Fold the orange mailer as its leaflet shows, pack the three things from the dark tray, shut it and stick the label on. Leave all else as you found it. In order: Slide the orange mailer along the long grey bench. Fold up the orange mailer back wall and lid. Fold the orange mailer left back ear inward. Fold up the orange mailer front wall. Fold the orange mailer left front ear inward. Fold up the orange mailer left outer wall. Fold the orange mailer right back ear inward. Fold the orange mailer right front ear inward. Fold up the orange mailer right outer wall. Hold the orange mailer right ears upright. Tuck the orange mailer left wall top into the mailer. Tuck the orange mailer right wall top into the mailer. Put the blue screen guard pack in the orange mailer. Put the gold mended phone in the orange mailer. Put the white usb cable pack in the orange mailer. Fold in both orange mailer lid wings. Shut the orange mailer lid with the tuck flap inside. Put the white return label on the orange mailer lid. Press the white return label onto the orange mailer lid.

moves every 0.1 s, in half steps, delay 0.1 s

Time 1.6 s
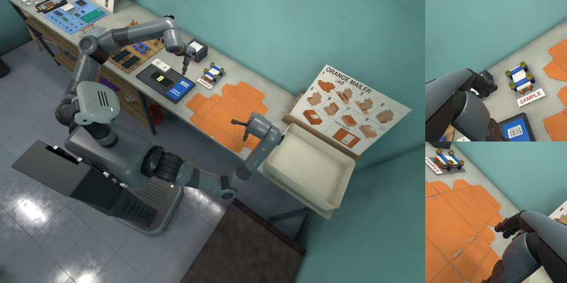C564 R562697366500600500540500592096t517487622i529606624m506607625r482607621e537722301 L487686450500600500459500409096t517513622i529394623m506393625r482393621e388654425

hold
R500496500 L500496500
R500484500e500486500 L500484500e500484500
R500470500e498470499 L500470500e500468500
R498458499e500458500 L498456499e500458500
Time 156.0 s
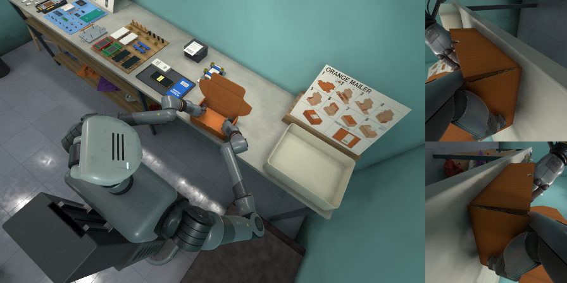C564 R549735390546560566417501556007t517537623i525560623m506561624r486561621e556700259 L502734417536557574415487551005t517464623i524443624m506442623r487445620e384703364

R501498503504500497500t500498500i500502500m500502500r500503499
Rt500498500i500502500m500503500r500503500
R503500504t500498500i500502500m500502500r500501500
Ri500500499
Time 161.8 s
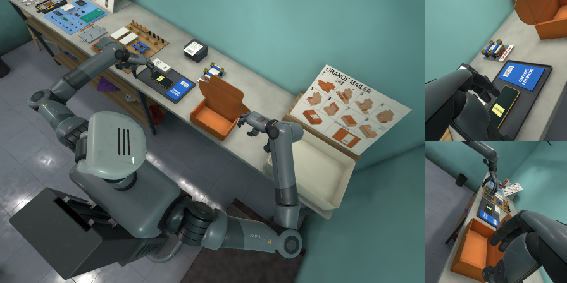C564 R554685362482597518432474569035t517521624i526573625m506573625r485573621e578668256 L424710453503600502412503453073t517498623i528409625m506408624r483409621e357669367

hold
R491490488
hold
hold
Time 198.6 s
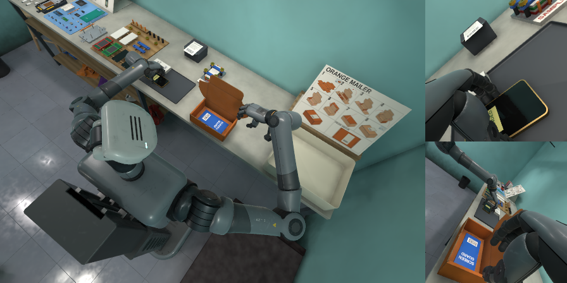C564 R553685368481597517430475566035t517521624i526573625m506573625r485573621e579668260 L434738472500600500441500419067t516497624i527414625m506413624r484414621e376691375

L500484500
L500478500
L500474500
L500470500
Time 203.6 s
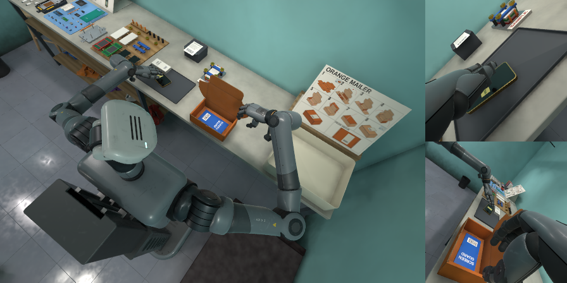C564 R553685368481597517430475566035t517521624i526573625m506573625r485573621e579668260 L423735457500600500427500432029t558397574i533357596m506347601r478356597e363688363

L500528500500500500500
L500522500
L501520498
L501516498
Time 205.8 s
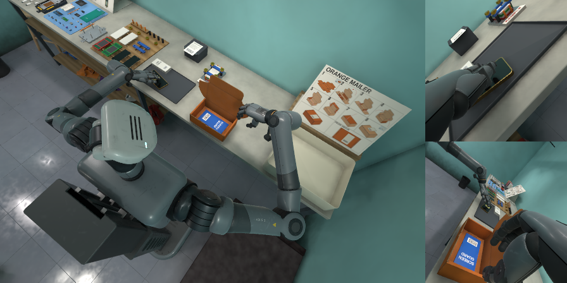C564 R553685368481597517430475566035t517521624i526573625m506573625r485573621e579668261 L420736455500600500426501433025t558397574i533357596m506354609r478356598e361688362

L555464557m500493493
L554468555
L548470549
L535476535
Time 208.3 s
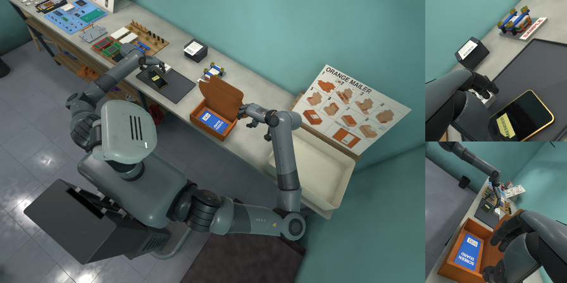C564 R553685368481597517430475566035t517521624i526573625m506573625r485573621e579668260 L434728470500600500426500432083t517503624i528404625m506403625r483403621e374686377

L498512499t500494501i500503500m500502500
L498512499500498500500t500499500i500501500
L498514499
L501514498
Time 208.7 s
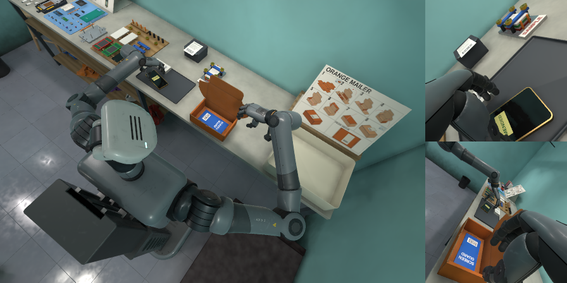C564 R553685368481597517430475566035t517521624i526573625m506573625r485573621e579668260 L434730470500600500427500432078t517500624i528406625m506405624r483405621e374687376

L501512498
L498512499
L498514499
L500516500
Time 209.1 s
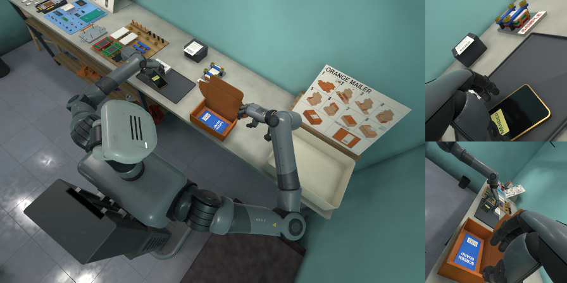C564 R553685368481597517430475566035t517521624i526573625m506573625r485573621e579668260 L434733470500600500427500432080t517501624i528406625m506405624r483405621e375688376

L500516500
L500516500
L500516500
L500516500
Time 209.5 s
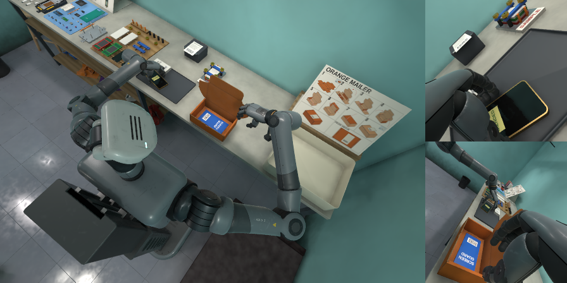C564 R553685368481597517430475566035t517521624i526573625m506573625r485573621e579668260 L434737470500600500427500432080t517501624i528406625m506405624r483405621e375690375

L500516500
L501516498
hold
L498516499
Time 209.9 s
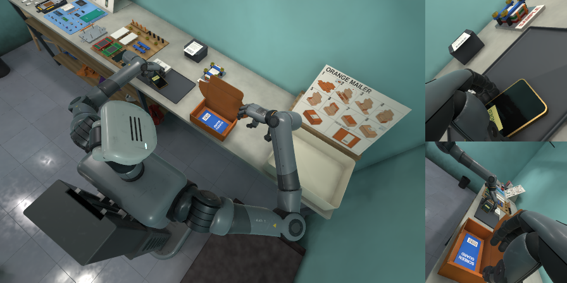C564 R553685368481597517430474566035t517521624i526573625m506573625r485573621e579668260 L434738470500600501427501432080t516502623i528406625m506406624r483405621e376690375

Lt501498501m500499501
Lm500498501
hold
L498512499
L498510499t501498500i500502500m500503501r500503500
Lt501493500i499508500m500509500r501509500
Lt501490500i499511500m500512500r501512500
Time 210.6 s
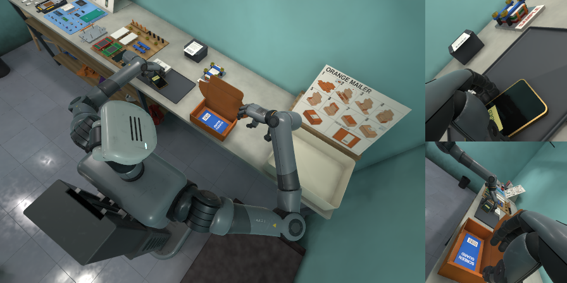C564 R553685368481597517430475566035t517521624i526573625m506573625r485573621e579668260 L434738470500600501427501432079t516502624i528407625m506407625r483407621e376690375

L496510498t500489500i499511500m500512500r501512500
Lt500492500i500497500m500511500r501506500
Lt500491501i500502500m500501500r500501500
Lt501482501i500507500m500502500r500501500
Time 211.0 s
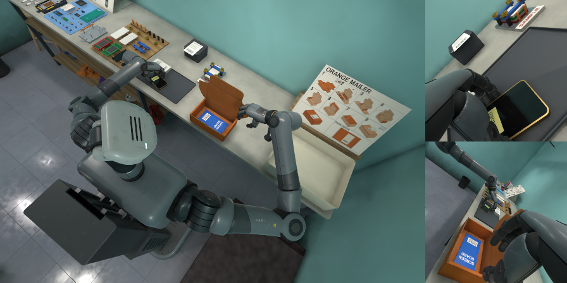C564 R553685368481597517430475566035t517521624i526573625m506573625r485573621e579668260 L434738470501600501427501432069t517500623i527413625m506415625r484416621e376690375

Lt501475500i499512499m500503499r500502500
Lt501477500i499510500m500505500
Lt501476499i499511499m500507499
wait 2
L500508500
L500506500
L498502499
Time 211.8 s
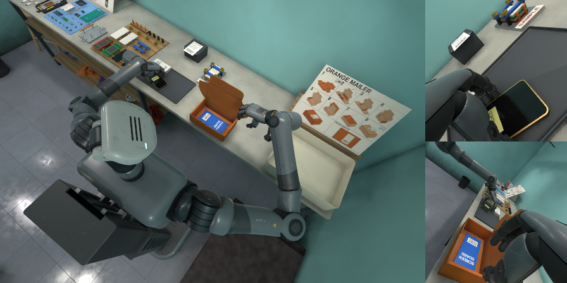C564 R553685368481597517430475566035t517521624i526573625m506573625r485573621e579668260 L434738470500600500427500432067t516498624i527415625m506414624r484415621e376690375

L498498499
L500492500
L500486500
L500478500
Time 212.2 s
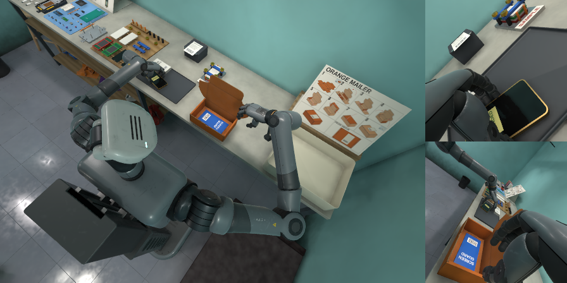C564 R553685368481597517430475566035t517521624i526573625m506573625r485573621e579668260 L434737470500600500427500432067t516497624i527415625m506414624r484415621e375690375

L500474500
L500470500
L500472500
L500478500
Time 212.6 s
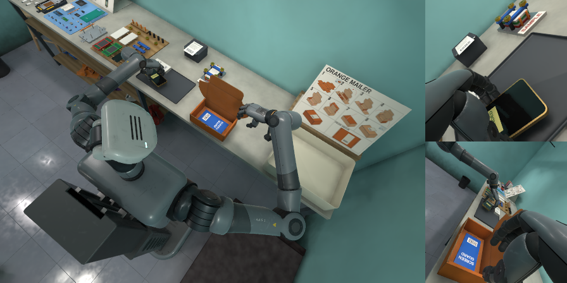C564 R553685368481597517430475566035t517521624i526573625m506573625r485573621e579668260 L434731470500600500427500432067t516497624i527414625m506414624r484416621e374688376

L500488500
L500494500
hold
hold
L517490473500496500500
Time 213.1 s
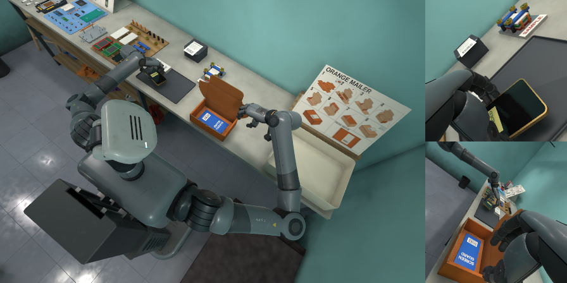C564 R553685368481597517430475566035t517521624i526573625m506573625r485573621e579668260 L434730470500600500427500432067t516497624i527414625m506414625r484416621e374687376

L537484445500492500500
L551478427500490500500
L555476423500490500500
L555478423500492500500
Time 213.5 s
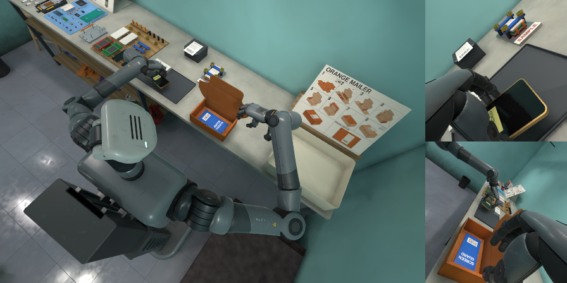C564 R553685368481597517430475566035t517521624i526573625m506573625r485573621e579668260 L440727460500600500430500428067t516497624i527414625m506414625r484416621e371689372

L557478424498492499500
L561476426498490499500
L564478428499490502500t503478499r500503500
L568476430500490500500
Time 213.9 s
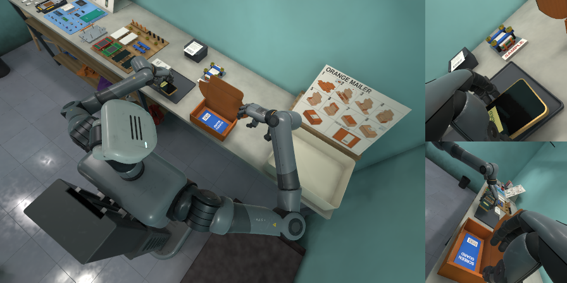C564 R553685368481597517430475566035t517521624i526573625m506573625r485573621e579668260 L453722444500600500436500423067t516497624i527414625m506414625r484416621e370692369

L571476432498490499500
L572478434498492499500
L574482435500492500500
L576486439499494502500
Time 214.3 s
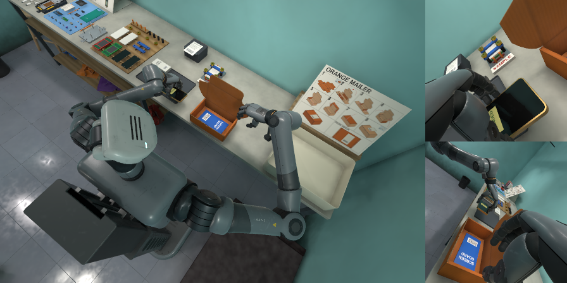C564 R553685368481597517430475566035t517521624i526573625m506573625r485573621e579668260 L468717430500600500442500419067t517497624i527414625m506414625r484418621e376695371

L581490444
L584492446t501478499i499513500m500508499r500502499
L583496447
L585498448
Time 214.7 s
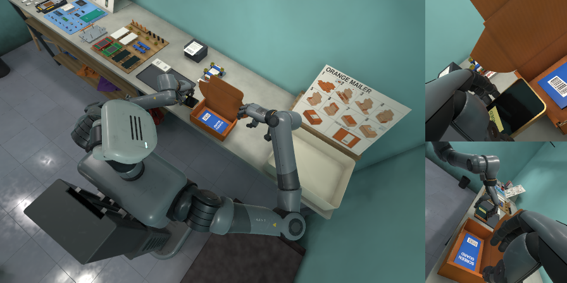C564 R553685368481597517430475566035t517521624i526573625m506573625r485573621e579668260 L487715416500600500444500417067t517497624i527414625m506414625r484419621e393700378

L585498448e576508519
L583496447501500498500e576504514
L582496449e579504509
L579498452e578502504
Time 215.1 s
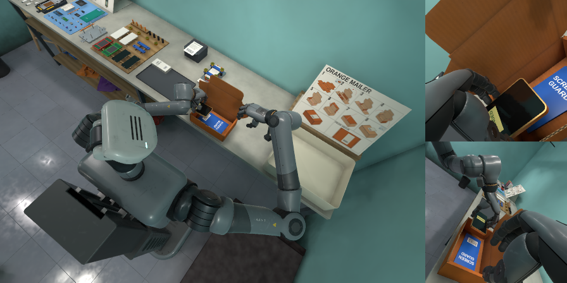C564 R553685368481597517430475566035t517521624i526573625m506573625r485573621e579668260 L503715406500600500445500417067t517497624i527414625m506414625r484419620e406701380

L566498458
L538498475
hold
hold
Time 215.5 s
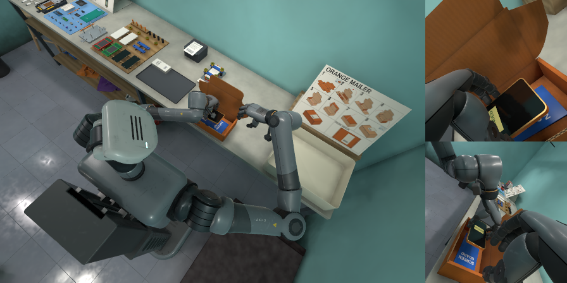C564 R553685368481597517430475566035t517521624i526573625m506573625r485573621e579668260 L517715398500600500445500417067t517497624i527414625m506414625r484419620e420702381

L497498501
L503500499
L517512498
L530528498
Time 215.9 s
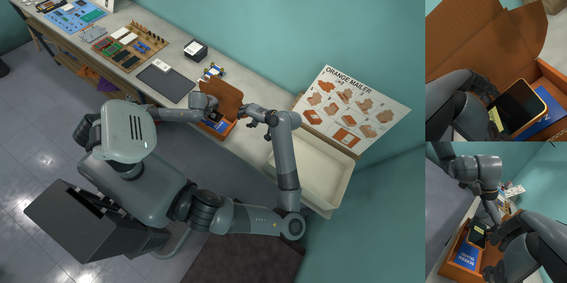C564 R553685368481597517430475566035t517521624i526573625m506573625r485573621e579668260 L517715398500600500445500417067t517497624i527414625m506414625r484419620e420702381

L528546499
L517558498
L507562499
L500558500
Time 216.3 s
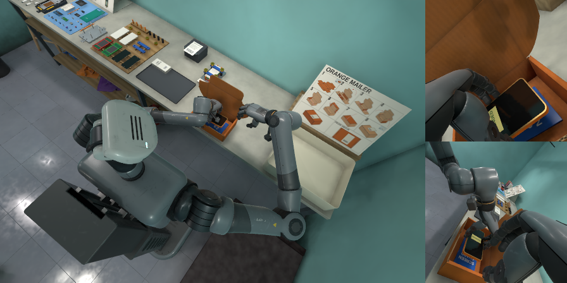C564 R553685368481597517430475566035t517521624i526573625m506573625r485573621e579668260 L522724398500600500445500417067t517497624i527414625m506414625r484419620e422703379

L498544499
L498532499e494502499
L500522500
L499516502t500478499i500513499r499501500
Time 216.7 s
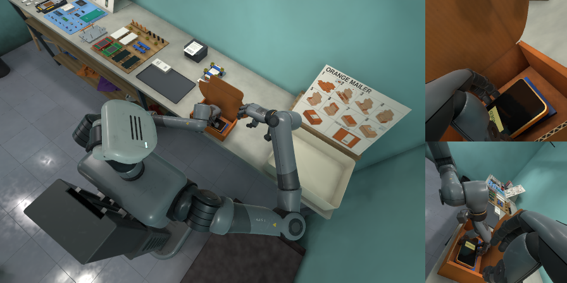C564 R553685368481597517430475566035t517521624i526573625m506573625r485573621e579668260 L523735398500600500445500417067t517497624i527414625m506414625r484419620e420705377

L500512500
hold
hold
hold
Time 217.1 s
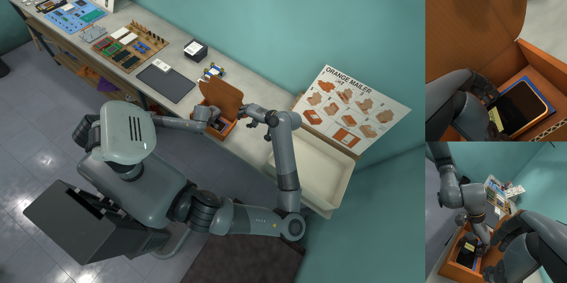C564 R553685368481597517430475566035t517521624i526573625m506573625r485573621e579668260 L523736398501600501445502417066t517497624i527415625m506414624r484419620e420706377

Lt500489500i500506500m500504500
Lt500499500i500499500m500500501r500500501
Lt500501500m500499500r500499500
Lt500501500i500498500m500498500r500498500
L498510499496500503500t500501500i500498500m500498499r500496500
Lt500502500i500497500m500497500r500495501
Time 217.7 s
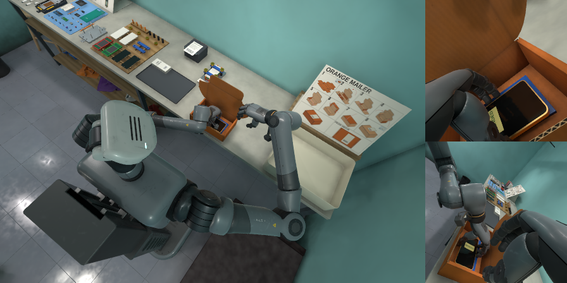C564 R553685368481597517430475566035t517521624i526573625m506573625r485573621e579668260 L523736398501600501445502417071t517499623i527412625m506412625r484419620e420706377

Lt500503500i500497500m500497500r499493501
Lt500501500r499493501
Lt500499500r500495500
Lm500498500r500499500
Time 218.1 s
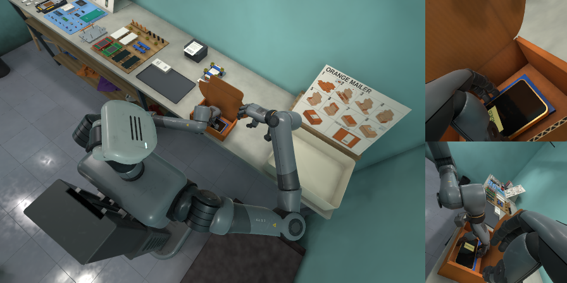C564 R553685368481597517430475566035t517521624i526573625m506573625r485573621e579668260 L523736398500600501445501417075t517501623i528409625m506410624r484411620e420706377

Lr500501500
Lm500498501r500502500
Lm500498501r500502500
hold
Lm500497501
L500500500
L499496502
L499490502
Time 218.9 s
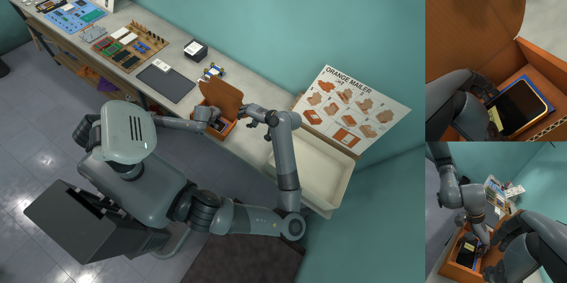C564 R553685368481597517430475566035t517521624i526573625m506573625r485573621e579668260 L523736398500600501445501417075t517500623i528409625m506409625r484413620e420706377

L500482500
L499464497t500497500i500501500r500495501
L493436496t500492501i500504501m500502500
L485418494t500498500i500501500m500500499r500498500
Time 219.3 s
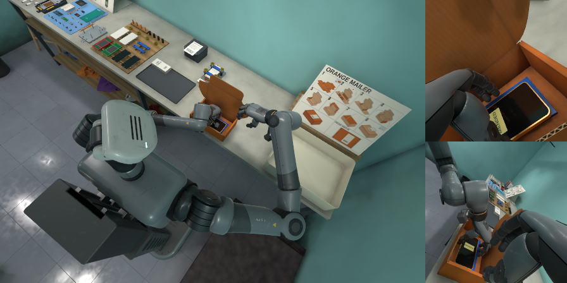C564 R553685368481597517430475566035t517521624i526573625m506573625r485573621e579668260 L522730398500600500445500417074t517499623i528409625m506407625r484410621e421704378

L477414497t500493500i500504500m500502499
L470418497t500502500i500498500m500501500e497480519
L462420500t500502500i500498500
L439440517t500502500i500498500m500502500
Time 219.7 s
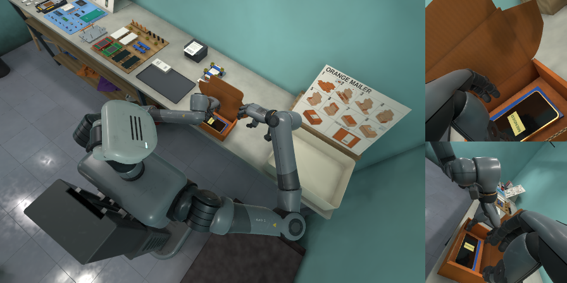C564 R553685368481597517430475566035t517521624i526573625m506573625r485573621e579668260 L518714397500600500445500417067t517494624i527412625m506409624r484410621e421702380

L410470544
L389492565i500499500m500501500r500501500
L381496572t500494500i500503500m500501500
L383496573t500499500i500501500m500501500r500502500
